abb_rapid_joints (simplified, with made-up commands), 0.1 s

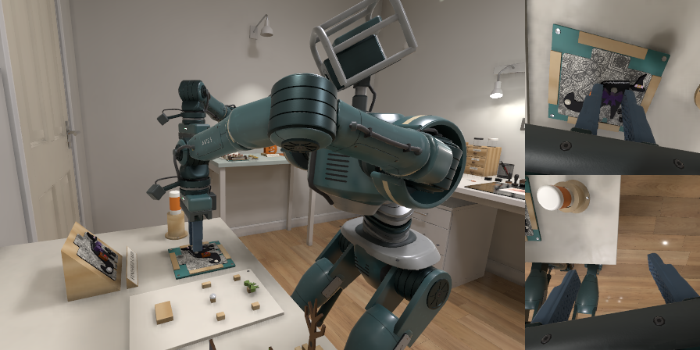R joints 108 50 -86 105 -73 104 -142, 424 -218 177, 0 0 -100, 33 -94 0, 80. L joints 107 11 -111 89 107 -73 78, 454 1 35, 0 0 -100, 9 -100 0, 24. Torso joints 264. Base. Camera 526 594 315, -35 -91 -20, -93 36 2
T_ROB_R: MoveAbsJ [108.4,49.7,-86.4,105.1,-73.4,103.9,-141.7], v10, fine, tool0;
T_ROB_R: g_MoveTo 79.8;
T_ROB_L: MoveAbsJ [106.9,11.2,-110.8,89.0,107.4,-73.4,77.6], v10, fine, tool0;
T_ROB_L: g_MoveTo 23.6;
Set_torso [264.1];
Set_base [0.0,0.0,0.0];

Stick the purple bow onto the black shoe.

T_ROB_L: MoveAbsJ [106.8,11.4,-110.7,89.2,107.2,-73.3,77.7], v10, fine, tool0;
T_ROB_L: g_MoveTo 22.0;
